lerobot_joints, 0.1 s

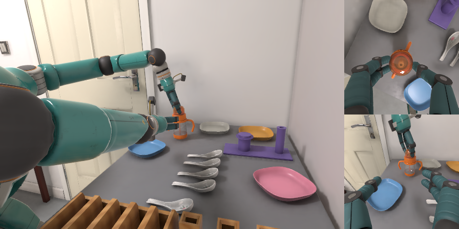R joints 107 66 -90 110 60 5 115, 558 36 145, 32 91 -26, 94 -33 1, 88, tips 0 -53 146, 12 51 146, -12 52 147. L joints 112 63 -70 86 82 -81 134, 659 204 141, 32 -2 -95, -8 -100 0, 43, tips 0 30 145, 12 -31 147, -12 -30 146. Torso joints 363. Base. Camera 486 -637 368, 16 95 -28, 98 -19 -5
{"right_j1.pos": 106.5, "right_j2.pos": 65.7, "right_j3.pos": -90.2, "right_j4.pos": 109.6, "right_j5.pos": 60.0, "right_j6.pos": 5.2, "right_j7.pos": 114.7, "right_grip.pos": 69, "right_thumb_x.pos": 0.0, "right_thumb_y.pos": -53.1, "right_thumb_z.pos": 145.6, "right_index_x.pos": 11.5, "right_index_y.pos": 51.5, "right_index_z.pos": 146.4, "right_middle_x.pos": -11.5, "right_middle_y.pos": 51.5, "right_middle_z.pos": 146.6, "left_j1.pos": 111.8, "left_j2.pos": 63.4, "left_j3.pos": -69.9, "left_j4.pos": 85.5, "left_j5.pos": 82.2, "left_j6.pos": -81.1, "left_j7.pos": 133.9, "left_grip.pos": 34, "left_thumb_x.pos": 0.0, "left_thumb_y.pos": 29.6, "left_thumb_z.pos": 144.6, "left_index_x.pos": 11.5, "left_index_y.pos": -30.5, "left_index_z.pos": 146.6, "left_middle_x.pos": -11.5, "left_middle_y.pos": -29.7, "left_middle_z.pos": 146.5, "t1.pos": 362.9, "forward.pos": 0.0, "left.pos": 0.0, "turn_left.pos": 0.0}

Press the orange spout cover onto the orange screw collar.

{"right_j1.pos": 106.5, "right_j2.pos": 65.6, "right_j3.pos": -90.2, "right_j4.pos": 109.5, "right_j5.pos": 60.0, "right_j6.pos": 5.2, "right_j7.pos": 114.6, "right_grip.pos": 70, "right_thumb_x.pos": 0.0, "right_thumb_y.pos": -53.3, "right_thumb_z.pos": 145.5, "right_index_x.pos": 11.5, "right_index_y.pos": 51.7, "right_index_z.pos": 146.4, "right_middle_x.pos": -11.5, "right_middle_y.pos": 51.5, "right_middle_z.pos": 146.5, "left_j1.pos": 112.3, "left_j2.pos": 63.4, "left_j3.pos": -69.5, "left_j4.pos": 85.2, "left_j5.pos": 82.6, "left_j6.pos": -81.7, "left_j7.pos": 133.6, "left_grip.pos": 22, "left_thumb_x.pos": 0.0, "left_thumb_y.pos": -1.4, "left_thumb_z.pos": 131.5, "left_index_x.pos": 11.5, "left_index_y.pos": -3.0, "left_index_z.pos": 138.2, "left_middle_x.pos": -11.5, "left_middle_y.pos": -2.6, "left_middle_z.pos": 138.2, "t1.pos": 363.2, "forward.pos": -0.1, "left.pos": 0.1, "turn_left.pos": 0.0}
